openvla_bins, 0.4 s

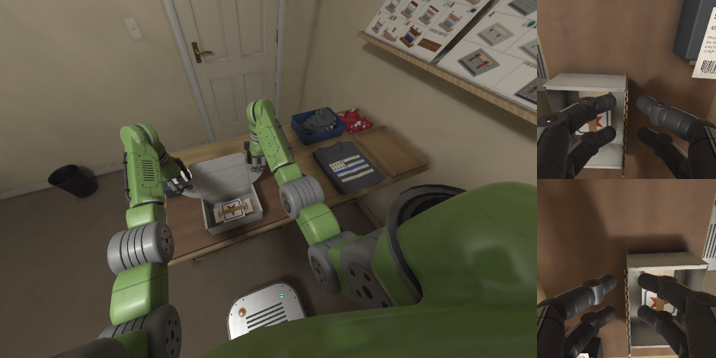R -58 -61 782, -13 62 77, 33 76 -56, 20, tips 18 -17 147, 18 19 146, -18 19 146, -18 -19 146. L -336 21 722, 13 54 83, -36 -75 55, 19, tips 18 17 147, 18 -18 146, -18 -18 146, -18 19 146. Base. Camera 1590, 0 -59 -81

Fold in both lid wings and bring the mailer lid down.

130 136 125 127 164 177 14 128 133 128 128 124 128 128 124 128 128 132 128 133 135 125 128 92 79 9 128 123 128 128 133 128 128 133 128 128 124 128 128 128 128
